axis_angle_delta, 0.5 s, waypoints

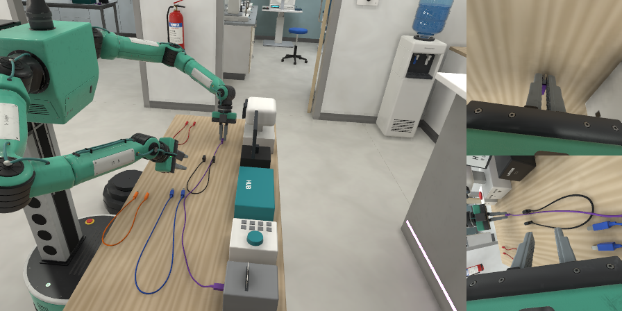R 547 -141 945, 41 65 -64, -1 -70 -71, 32. L 650 249 844, -1 -35 -94, 100 -5 1, 8. Base. Camera 775 -1107 1573, -5 85 -52, 100 8 4

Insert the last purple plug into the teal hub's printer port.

right position: 0.2 0.4 -0.4; rotation: -0.27 -0.95 -0.16 0.1
left position: -0.9 -7.0 6.2; rotation: -0.11 -0.45 -0.89 25.1; gripper: 0.0
base: 0.0 0.0 0.0
